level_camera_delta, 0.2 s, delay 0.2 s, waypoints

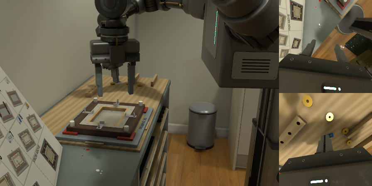R -111 420 1448, 9 99 14, 63 -16 76, 3. L -57 236 722, 0 100 0, 97 0 23, 64. Base. Camera 472, 0 32 95, 100 -1 0

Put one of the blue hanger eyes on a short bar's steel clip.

R501486380497548499497 L500500500 B500500500
